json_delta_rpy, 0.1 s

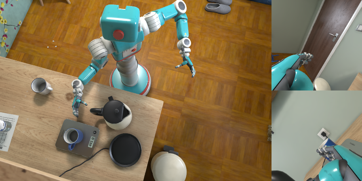R 243 -379 126, 89 33 32, 35 -94 -1, 63, tips 10 -4 81, 13 69 82, 2 71 82, -8 73 79, -19 71 66. L 334 202 133, 49 -85 -17, -87 -50 0, 63, tips 10 20 75, 13 -82 75, 2 -81 76, -9 -82 73, -19 -79 59. Camera 539 -181 1187, -23 10 -97, 48 87 -3

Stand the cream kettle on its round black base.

{}
